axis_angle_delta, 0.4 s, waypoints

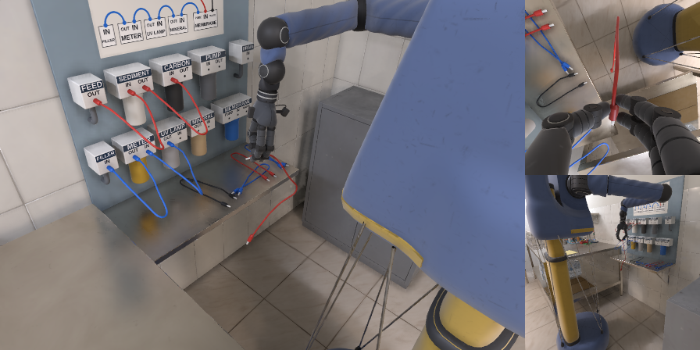R 568 18 1056, 1 17 -98, -93 36 5, 7, tips 0 -14 176, 15 14 178, -15 17 178. Base. Camera -124 678 1644, 58 -58 -57, -69 -73 4

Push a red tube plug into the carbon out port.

position: 7.8 -2.8 7.2; rotation: 0.24 0.10 -0.97 27.2; gripper: 0.0; thumb: 0.0 1.4 -0.6; index: 0.0 -1.2 -0.5; middle: 0.0 -1.2 -0.4
base: 0.0 0.0 0.0
